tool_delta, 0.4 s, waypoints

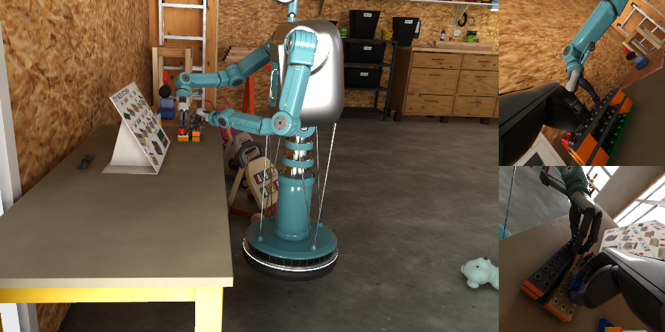R -283 452 1962, 0 100 0, 6 0 -100, 26, tips 15 26 124, 21 67 126, 4 68 125. L -226 437 1903, -51 74 43, 57 67 -47, 0, tips 15 -54 119, 23 -57 127, 4 -54 127. Base. Camera 1223, 1 31 95, 100 -5 0

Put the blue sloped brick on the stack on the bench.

R499500494500500500485t502525492i499484495m501492497 L501513513496500501500t501506503i498512496m501508496 B500500500
